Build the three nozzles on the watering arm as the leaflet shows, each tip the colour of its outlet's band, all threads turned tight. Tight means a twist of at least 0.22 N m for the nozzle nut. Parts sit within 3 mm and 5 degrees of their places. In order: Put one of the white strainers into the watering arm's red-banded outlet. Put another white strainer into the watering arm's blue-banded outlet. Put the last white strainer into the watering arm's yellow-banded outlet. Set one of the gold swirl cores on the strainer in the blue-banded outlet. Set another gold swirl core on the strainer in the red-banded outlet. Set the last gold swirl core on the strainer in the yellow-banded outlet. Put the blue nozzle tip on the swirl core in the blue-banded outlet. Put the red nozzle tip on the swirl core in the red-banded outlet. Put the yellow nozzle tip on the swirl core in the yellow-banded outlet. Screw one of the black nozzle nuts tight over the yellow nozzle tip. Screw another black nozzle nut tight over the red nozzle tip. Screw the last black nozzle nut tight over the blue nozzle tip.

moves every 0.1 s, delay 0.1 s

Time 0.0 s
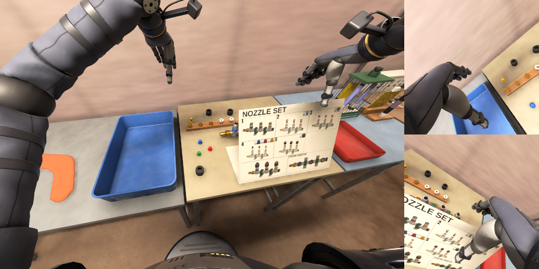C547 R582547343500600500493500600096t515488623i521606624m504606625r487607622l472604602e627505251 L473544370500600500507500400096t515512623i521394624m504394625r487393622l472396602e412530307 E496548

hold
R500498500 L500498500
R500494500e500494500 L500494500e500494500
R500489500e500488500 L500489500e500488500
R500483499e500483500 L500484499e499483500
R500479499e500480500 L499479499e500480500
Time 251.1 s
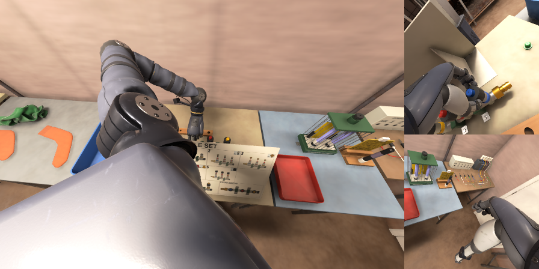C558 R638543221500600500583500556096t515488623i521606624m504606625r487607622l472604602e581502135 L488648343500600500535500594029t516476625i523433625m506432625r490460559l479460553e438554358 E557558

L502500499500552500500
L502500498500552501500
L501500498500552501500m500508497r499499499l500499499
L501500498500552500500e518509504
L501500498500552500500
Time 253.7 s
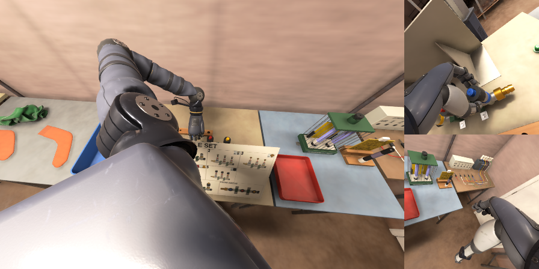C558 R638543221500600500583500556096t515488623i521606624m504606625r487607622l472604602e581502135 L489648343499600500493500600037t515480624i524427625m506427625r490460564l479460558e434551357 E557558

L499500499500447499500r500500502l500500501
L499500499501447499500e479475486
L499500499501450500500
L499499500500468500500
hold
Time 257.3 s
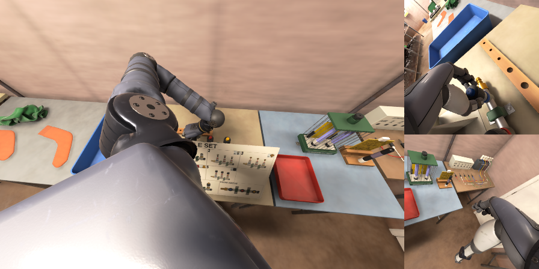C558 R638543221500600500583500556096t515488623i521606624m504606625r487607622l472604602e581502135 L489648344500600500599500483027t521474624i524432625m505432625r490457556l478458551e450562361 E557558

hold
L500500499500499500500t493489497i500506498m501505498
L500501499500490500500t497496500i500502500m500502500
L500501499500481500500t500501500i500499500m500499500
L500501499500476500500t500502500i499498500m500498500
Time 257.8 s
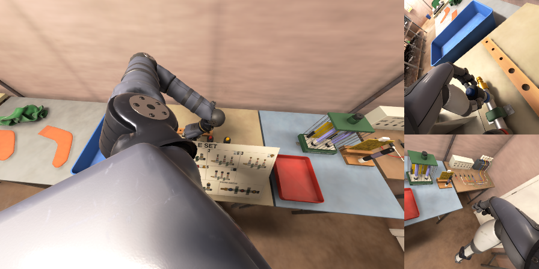C558 R638543221500600500583500556096t515488623i521606624m504606625r487607622l472604602e581502135 L489648344500600500600500494029t521475625i524431625m505431625r490457556l478458551e450562361 E557558

L500502499500475500500t501503500i499497500m500497500
L500502500500474500500i500497500
L500501501500474500500
L500501501500474500500t497501500i500499500r500502504l500502503
L500501500500476500500t496501500m501499500r500501503l500501503
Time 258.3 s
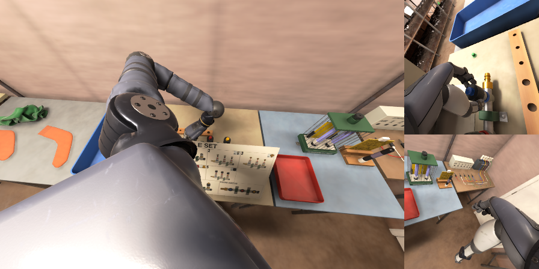C558 R638543221500600500583500556096t515488623i521606624m504606625r487607622l472604602e581502135 L489649344500600500589500545036t521478625i524427625m505428625r490457557l478458551e447561361 E557558

L500501500500486500500t495501500r500502507l500501503
L500500500500495500500r500501504l501502504
Lt498500500r500500504
Lr500500502l501501504
Lt499500500r500500502l500500502
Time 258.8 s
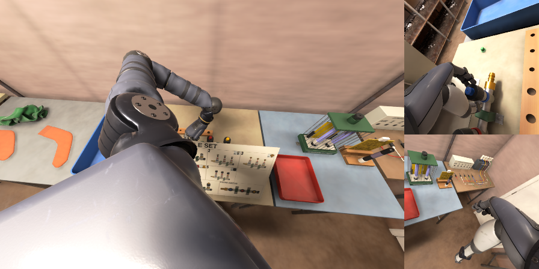C558 R638543221500600500583500556096t515488623i521606624m504606625r487607622l472604602e581502135 L489649344500600500583500556037t516479625i523427625m506427625r490459564l479461557e446560361 E557558

Lr500500502l500500502
L499500501r500500501
Lr500501501
hold
L499500500
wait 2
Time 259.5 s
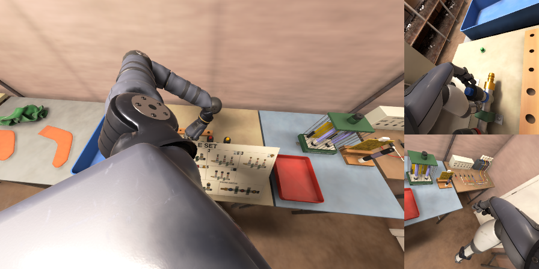C558 R638543221500600500583500556096t515488623i521606624m504606625r487607622l472604602e581502135 L488649344500600500583500556037t515479625i523427625m506427625r490460566l478461559e446560361 E557558

L501501499t500491500i500508500m500508500
L501502499500501500500t500496500i500503500m500502500
Lt501483495i499507498m500507497r500500498l501500499
Lt503469488i498513495m499513494r500500497l501500497
L500501500500501500500t504459482i498520494m499519492r500500497
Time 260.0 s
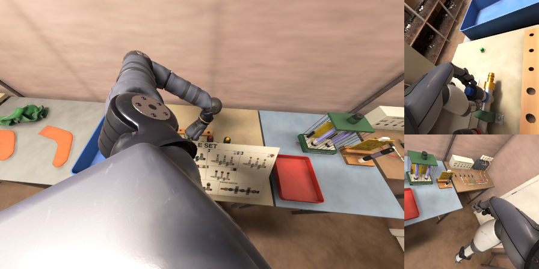C558 R638543221500600500583500556096t515488623i521606624m504606625r487607622l472604602e581502135 L489650344500600500583500555030t516476625i523431625m506430625r490460565l479461559e446561361 E557558

L499501499500503500500t504461483i498519494r500500497l501500497
L499500499500513500500t504461482i498521493m500519492r500500497
L499501499500523500500r500500497l501499498e508503502
L499501500500522500500t501460482m500518493r500500497l500500498
L499501501500515500500
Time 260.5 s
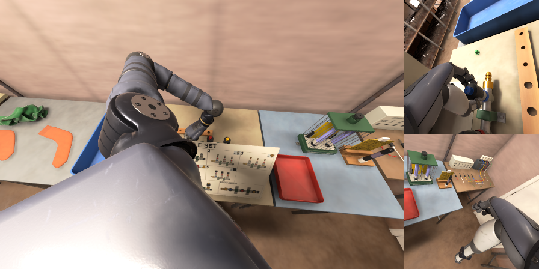C557 R638543221500600500583500556096t515488623i521606624m504606625r487607622l472604602e581502136 L489650343500600500593500536026t521473624i524431625m505433624r490460560l479460554e449562361 E557558

L499501501500511500500t496461482r500499497l500499498
L499501501500511500500
L499501501500511500500
L499500501500511500500t494461482r499499499l500499499
L499500501500511500500
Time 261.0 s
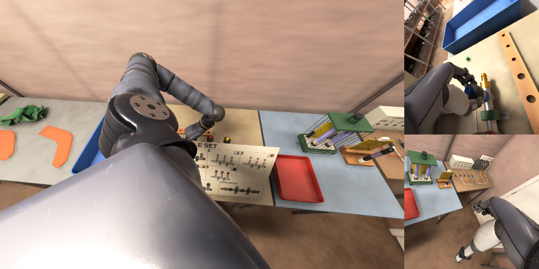C558 R638543221500600500583500556096t515488623i521606624m504606625r487607622l472604602e581502135 L489650344500600500598500518026t522473624i524432625m505433624r490459557l479460552e450562361 E557558

L499501501500511500500
L499501500500511500500t492461482r500498499l500499499
L499501500500511500500
L499501500500511501500
L499500500500512501500t490461482
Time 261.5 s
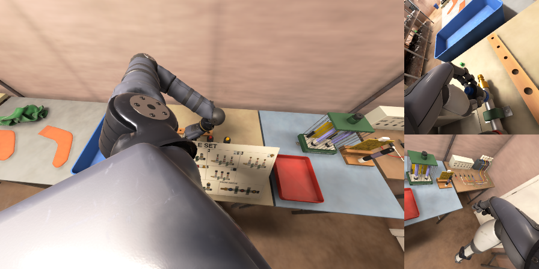C558 R638543221500600500583500556096t515488623i521606624m504606625r487607622l472604602e581502135 L489650344500600500600500500026t522473624i524432625m505433624r490457556l478458551e450563361 E557558

L499500500500512500500
L499501501500511500500
L499501501500507500500
Lt490461481
hold
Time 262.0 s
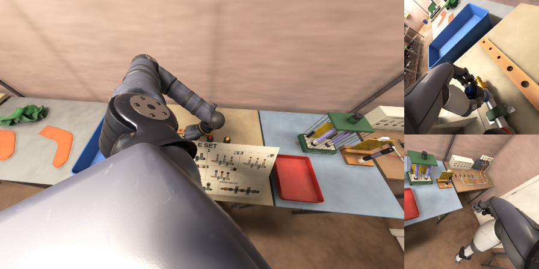C557 R638543221500600500583500556096t515488623i521606624m504606625r487607622l472604602e581502136 L489650343500600500599500484026t521473624i524431625m504434624r490457556l478458551e451564362 E557558

Lt489461481
Lt493468487i498516495m501512495
Lt496489498i499505499m501504499
Lt501501500i500499500m500499500
Lt500502500i500498500m500498500
Lt500502499i500497500m500496500
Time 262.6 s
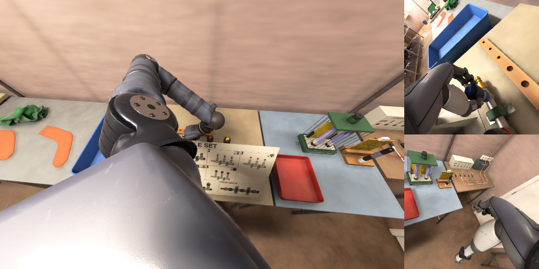C557 R638543221500600500583500556096t515488623i521606624m504606625r487607622l472604602e581502136 L488650344500600500599500483030t522476624i524430625m504433625r490457556l478458551e451564362 E557558

L500500501t499503499i500496500m500496500
Lt497511500i500490500m501489500r500502504l500502504
Lt495510500i500493500m501492500r500501503l500501503
Lt495506501m501494501r500502506l501502506
Lr500500504l500500503
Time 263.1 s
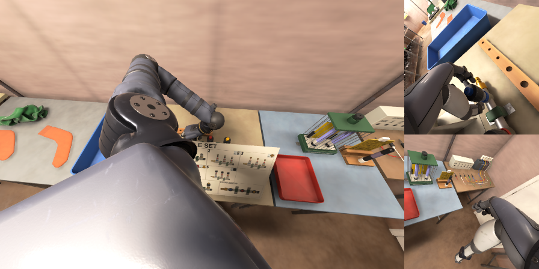C558 R638543221500600500583500556096t515488623i521606624m504606625r487607622l472604602e581502135 L488650344500600500598500483049t519485624i524421625m505422625r490458559l478459553e451564361 E557558

Lt498499500r500500504l500500503
Lm501500500r500500502l500500502
L500498500r500500502
L500490500r500500502
L500479500l501500501
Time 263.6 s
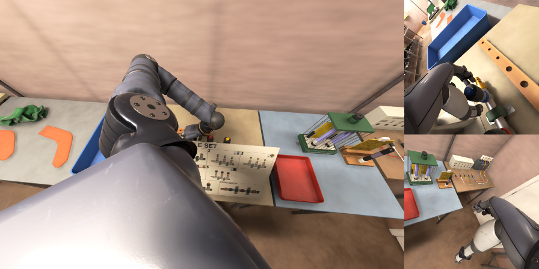C558 R638543221500600500583500556096t515488623i521606624m504606625r487607622l472604602e581502135 L488649344500600500598500483050t515486624i524420625m506421625r490459564l478460558e450563361 E557558

L500468499r500501501
L500461499r500501501
L500459500l500501501
L500461500
L500469500
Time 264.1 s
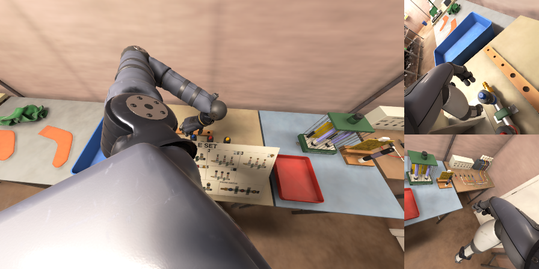C558 R638543221500600500583500556096t515488623i521606624m504606625r487607622l472604602e581502135 L489633344500600500598500483050t515486624i524420625m507421625r490460566l479460559e446556361 E557558

L500478500
L500488500
L500496500
hold
hold
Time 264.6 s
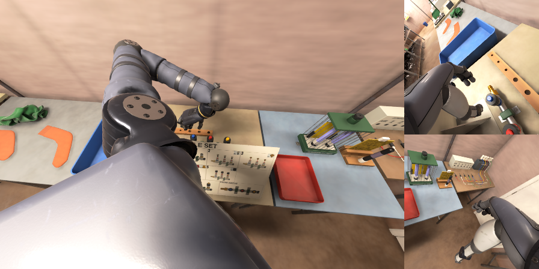C558 R638543221500600500583500556096t515488623i521606624m504606625r487607622l472604602e581502135 L488622343500600500598500483050t515486624i524420625m507421625r490460566l478461560e443553361 E557558

hold
hold
hold
hold
hold
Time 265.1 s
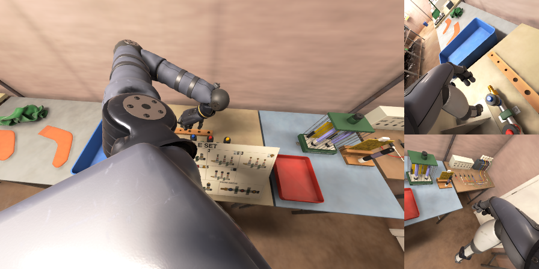C558 R638543221500600500583500556096t515488623i521606624m504606625r487607622l472604602e581502135 L488622344500600500598500483050t515486624i524420625m507421625r490460566l478461560e443553361 E557558

hold
hold
hold
hold
hold
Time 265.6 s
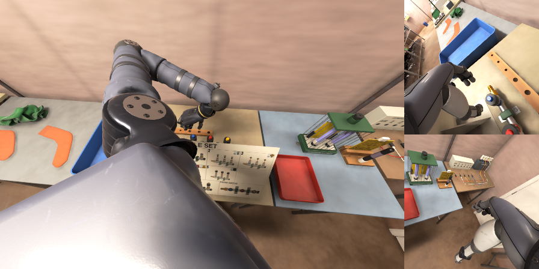C558 R638543221500600500583500556096t515488623i521606624m504606625r487607622l472604602e581502135 L488623344500600500598500483050t515486624i524420625m507421625r490460566l478461560e443553361 E557558

done
